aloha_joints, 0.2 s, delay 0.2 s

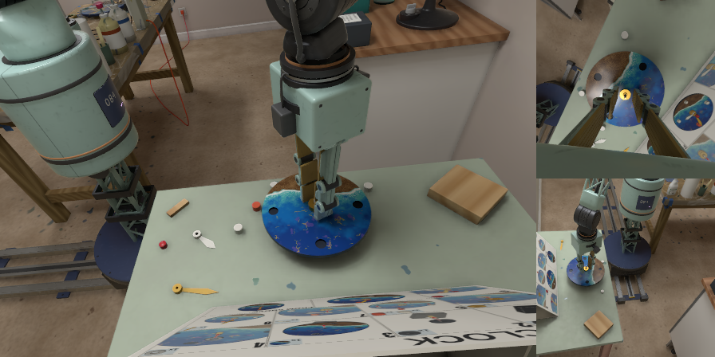R joints 36 50 98 0 31 121, 685 -479 75, 0 0 -100, 39 -92 0, 37. Torso joints 231. Camera 631 -840 493, -5 71 -70, 99 -3 -11
[0.631, 0.874, 1.718, -0.001, 0.549, 2.109, 0.21, 0.231]

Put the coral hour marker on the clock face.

[0.649, 0.839, 1.726, 0.075, 0.576, 2.045, 0.19, 0.231]
